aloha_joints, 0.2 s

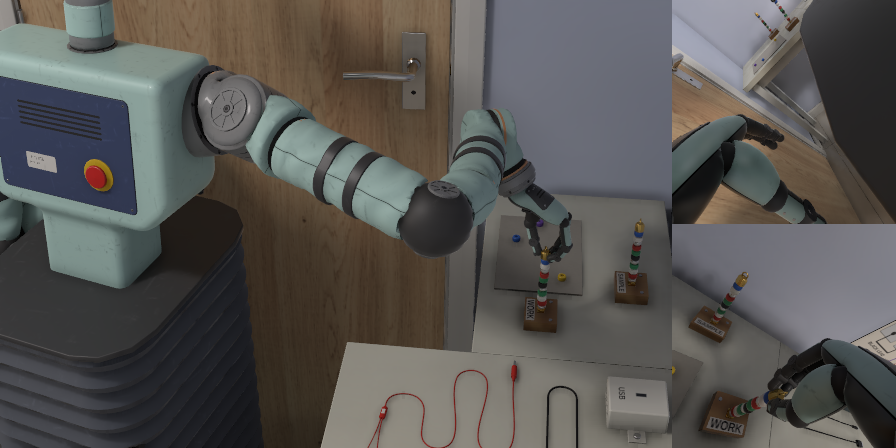R joints -37 75 29 119 82 -117 148, 242 -605 132, 0 0 -100, -14 -99 0, 7, tips 9 29 104, 20 46 105, 5 51 106. L joints -8 -2 -24 144 67 -131 11, 249 60 81, 0 0 -100, -42 91 0, 81, tips 13 10 103, 18 -89 104, 3 -90 105. Torso joints 253. Base. Camera -1062 -901 1102, 74 36 -57, 42 -91 -4
[-0.139, -0.034, -0.422, 2.513, 1.166, -2.281, 0.188, 1.00, 0.013, 0.010, 0.103, 0.018, -0.089, 0.104, 0.003, -0.090, 0.105, -0.644, 1.313, 0.515, 2.070, 1.439, -2.038, 2.590, 0.08, 0.009, 0.029, 0.104, 0.020, 0.046, 0.105, 0.005, 0.051, 0.106, 0.253, 0.000, 0.000, 0.000]

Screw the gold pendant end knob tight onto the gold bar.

[-0.140, -0.034, -0.423, 2.513, 1.165, -2.281, 0.188, 1.00, 0.013, 0.010, 0.103, 0.018, -0.089, 0.104, 0.003, -0.090, 0.105, -0.655, 1.281, 0.534, 2.089, 1.380, -2.000, 2.495, 0.12, 0.009, 0.027, 0.104, 0.020, 0.048, 0.105, 0.005, 0.053, 0.106, 0.253, 0.000, 0.000, 0.000]
